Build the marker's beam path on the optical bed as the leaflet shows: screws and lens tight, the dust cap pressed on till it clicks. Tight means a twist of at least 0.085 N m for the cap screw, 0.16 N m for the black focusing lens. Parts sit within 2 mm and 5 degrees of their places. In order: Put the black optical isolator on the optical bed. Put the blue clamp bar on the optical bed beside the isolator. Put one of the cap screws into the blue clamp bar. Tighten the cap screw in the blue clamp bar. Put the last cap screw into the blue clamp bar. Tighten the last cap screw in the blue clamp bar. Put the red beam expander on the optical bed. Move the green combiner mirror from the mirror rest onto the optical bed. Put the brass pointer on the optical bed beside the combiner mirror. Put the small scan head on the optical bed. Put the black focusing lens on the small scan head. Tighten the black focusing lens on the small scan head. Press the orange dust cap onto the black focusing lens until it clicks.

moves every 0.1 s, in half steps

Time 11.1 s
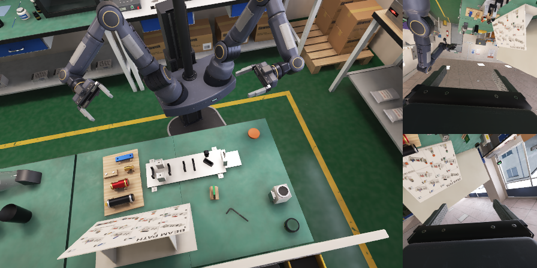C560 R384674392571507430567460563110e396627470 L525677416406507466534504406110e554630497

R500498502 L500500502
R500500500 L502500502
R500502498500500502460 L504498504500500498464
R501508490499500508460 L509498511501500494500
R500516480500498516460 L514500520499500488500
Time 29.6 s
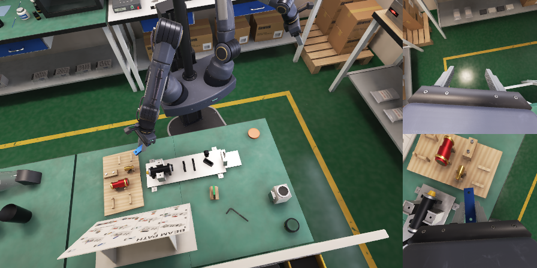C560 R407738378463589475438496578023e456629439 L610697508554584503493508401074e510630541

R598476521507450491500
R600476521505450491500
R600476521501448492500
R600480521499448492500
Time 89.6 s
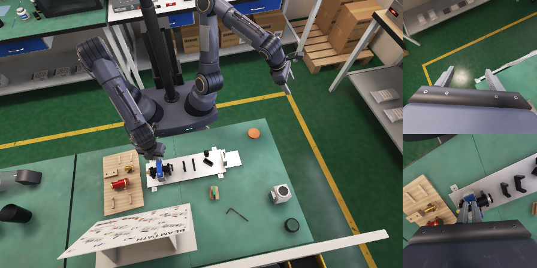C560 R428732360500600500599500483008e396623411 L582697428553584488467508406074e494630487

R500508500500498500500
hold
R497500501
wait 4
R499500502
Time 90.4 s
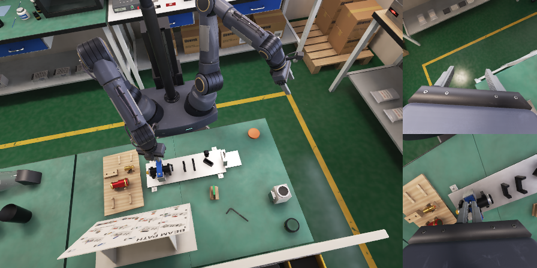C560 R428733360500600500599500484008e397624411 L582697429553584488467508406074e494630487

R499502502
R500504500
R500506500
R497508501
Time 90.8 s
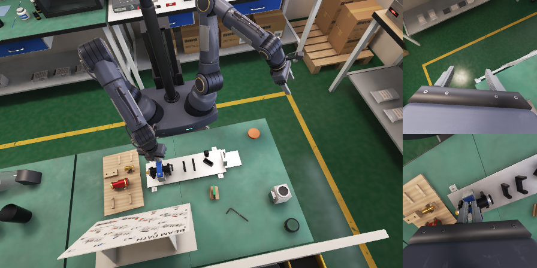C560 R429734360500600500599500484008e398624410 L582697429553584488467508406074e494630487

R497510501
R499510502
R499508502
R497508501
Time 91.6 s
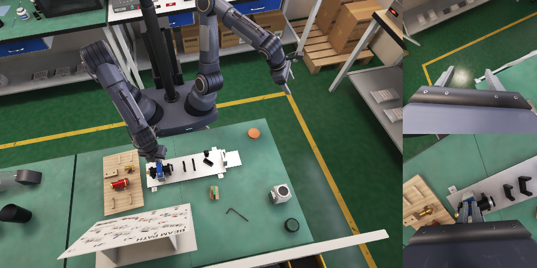C560 R429738360500600500599500484008e399624408 L582697429553584488467508406074e494630487

hold
hold
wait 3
R499500502500546500500
R499500502500592500500
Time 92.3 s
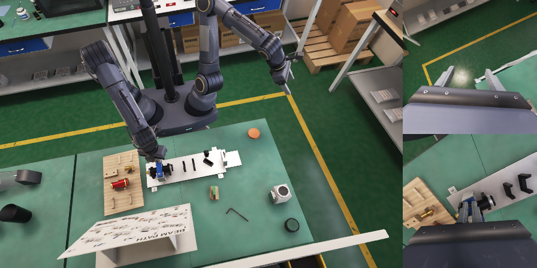C560 R429738360500600500596500471008e400624409 L582697428553584488467508406074e494630487

R499500502500608500500e538500517
R497500501500608500500
R497500501500606500500e545504522
R497500501500606500500
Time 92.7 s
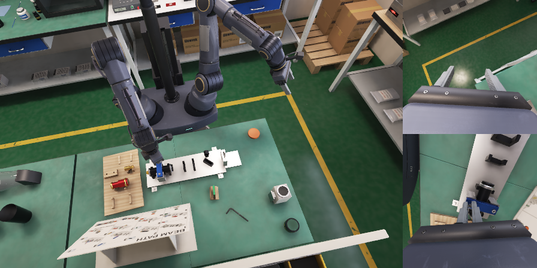C560 R429738360500600500544500410008e409625413 L582697429553584488467508406074e494630487

R497500501500608500500
R497500501500608500500e552510522
R497500503500608500500
R497500503500608500500e559518525
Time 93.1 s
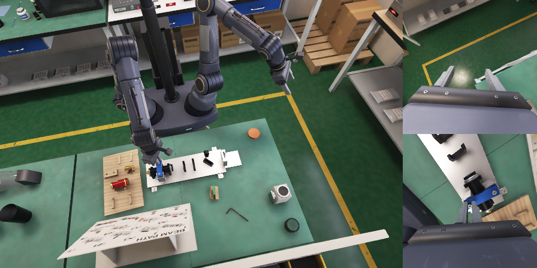C560 R429738360500600500474500403008e419627418 L582697428553584488467508406074e494630487

R497500503502608501500
R499500504502608501500
R499500504500608500500e562528521
R499500504500608500500
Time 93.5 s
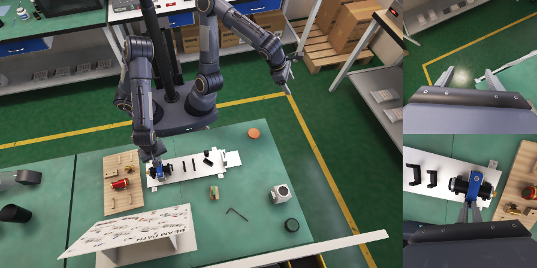C560 R429738360500600499407500462008e432632423 L582697428553584488467508406074e494630487

R499500504502610501500
R499500504502610501500e562542517
R499500504500608500500
R499500504500608500500e557546513
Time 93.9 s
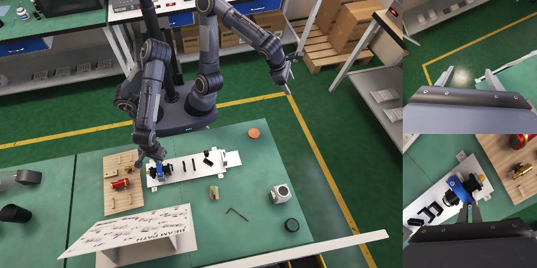C560 R428738360500600500410500543008e445640426 L582697428553584488467508406074e494630487

R501500504501608498500
R501500504501610498500e551548507
R501500504501608498500
R501500503500606500500
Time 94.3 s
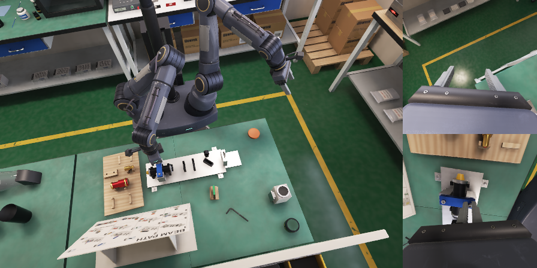C560 R428738360500600500470500595008e456650428 L582697428553584488467508406074e494630487

R501500503500608500500e539552503
R501500503501608498510
R501500503501608498508e532550498
R501500503501602498500
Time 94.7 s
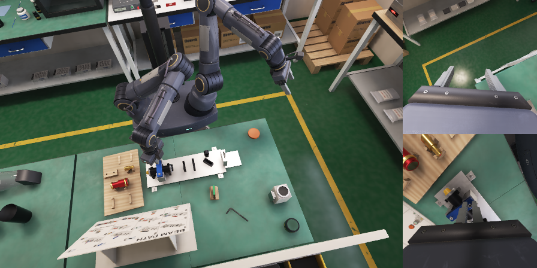C560 R429738360500600500550500587018e463661428 L582697429553584488467508406074e494630487

R497500501500562500500
hold
hold
hold
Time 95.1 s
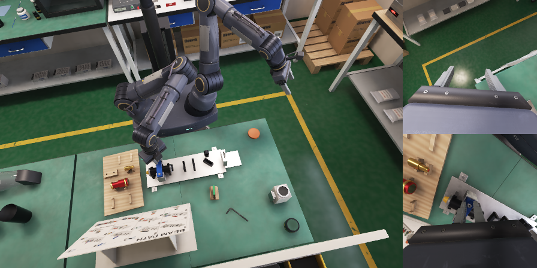C560 R429738361500600500571500570016e465664428 L582697429553584488467508406074e494630487

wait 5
R496500501
hold
hold
hold
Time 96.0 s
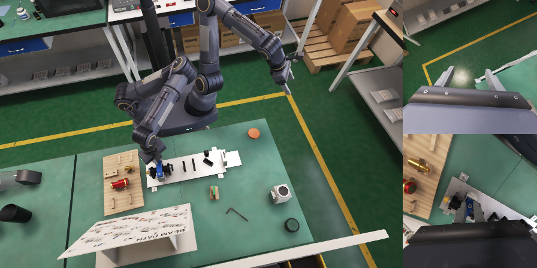C560 R428738360500600500571500570016e465664428 L582697429553584488467508406074e494630487

R498500499500456500500e491484501
R498500499500410500500
R497500501500394500500e472456501
R497500501500394500500
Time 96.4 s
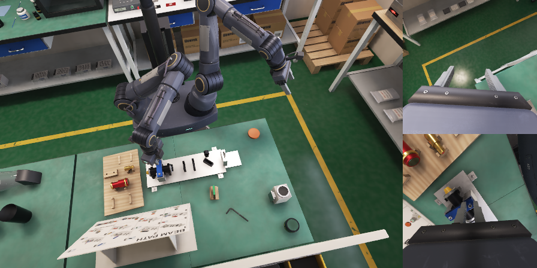C560 R428738360500600500526500597016e461658428 L582697429553584488467508406074e494630487

R500498500500394500500e466454499
R500498500500394500500
R497500501500392500500e459454496
R497500501500394500500
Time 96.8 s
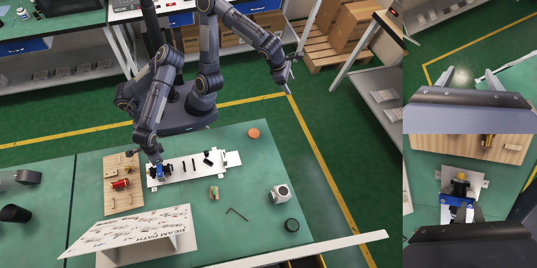C560 R428738360500600500447500585016e453647427 L582697429553584488467508406074e494630487

R497500501500394500500e454458493
R497500501500392500500
R497500501500392500500e450460487
R498498499500394500500
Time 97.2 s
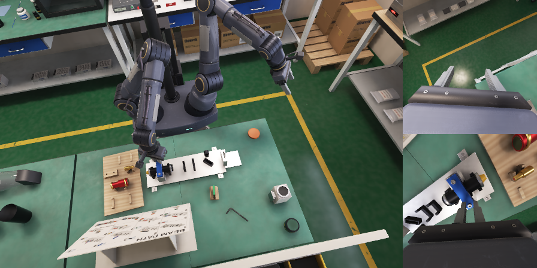C560 R428738360500600500402500519016e442638425 L582697429553584488467508406074e494630487

R498500499500396500500
R497500501500392500500e443468482
R497500501500392500500
R497498501500394500500
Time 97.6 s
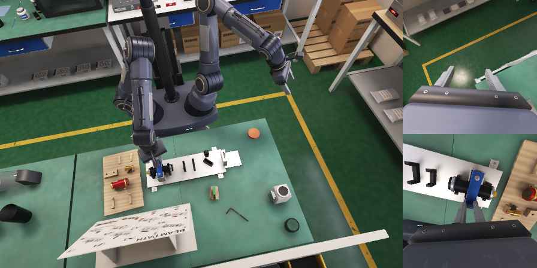C560 R428739360500600500418500443016e429630421 L582697429553584488467508406074e494630487

R498498499500392500500e446478479
R498500499500394500500
R499500502500392500500
R497500501500394500500e452490479
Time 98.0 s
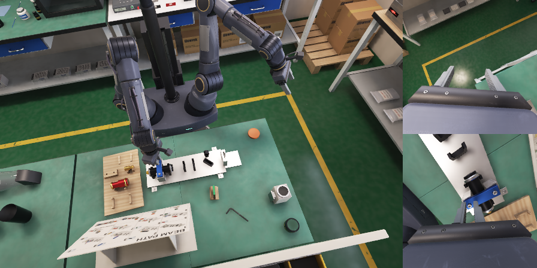C560 R428739360500600500486500401016e417626416 L582697429553584488467508406074e494630487

R497500501500394500500
R500500500500394500500
R498498499500392500500e458496479
R497500501500392500500
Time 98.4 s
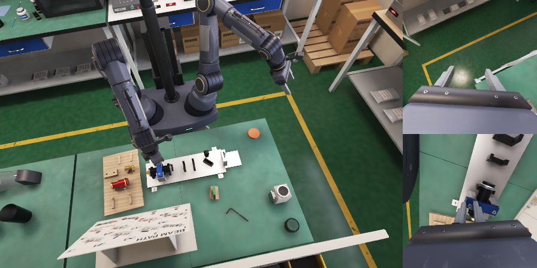C560 R428739360500600500563500422016e407625411 L582697428553584488467508406074e494630487

R499500502500396500500
R497500501500394500484e466500482
R497500501501394498500
R499500502501402498500
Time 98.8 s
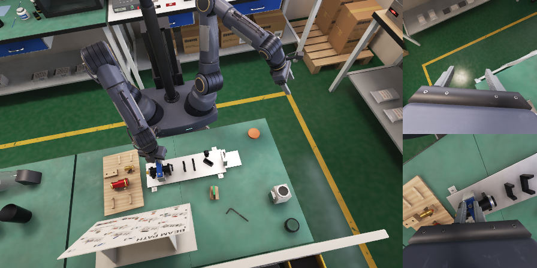C560 R428739360500600500600500491016e399625407 L582697429553584488467508406074e494630487

R500498500500438500500
R498498499500488500500
R497498501498542499500e515498512
R497498501498586499500
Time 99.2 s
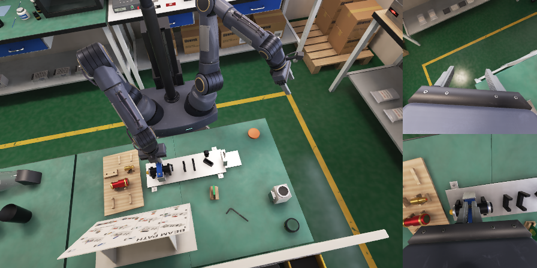C560 R429739360500600500600500505008e398625406 L582697429553584488467508406074e494630487

R497498501500604500500
R497498501500610500500e540500520
R497498501500610500500
R497500501500608500500
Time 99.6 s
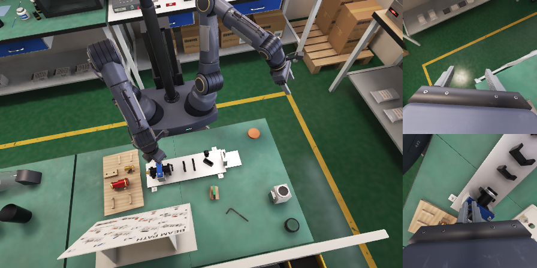C560 R428739360500600500579500439008e405625410 L582697428553584488467508406074e494630487

R497500501500606500500e546504520
R497500501500606500500
R497500501500606500500
R497500501500608500500e555512523
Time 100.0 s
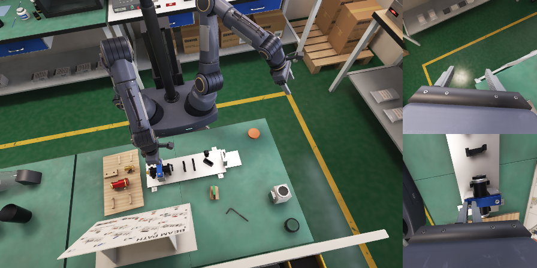C560 R428739360500600500500500400008e415626415 L582697429553584488467508406074e494630487

R497500501500606500500
R498500499500608500500
R498500499500608500500e560524523
R498500499500606500500
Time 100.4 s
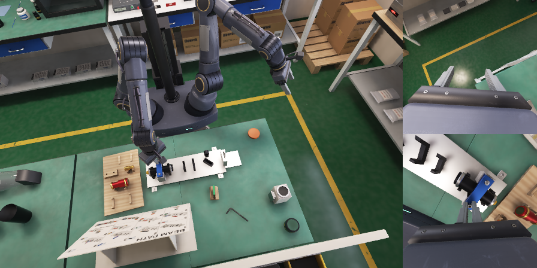C560 R428739360500600500427500432008e427630420 L582697429553584488467508406074e494630487

R498500499500606500500
R498500499500606500500e559532518
R498500499500608500500
R498500499500608500500e560542516
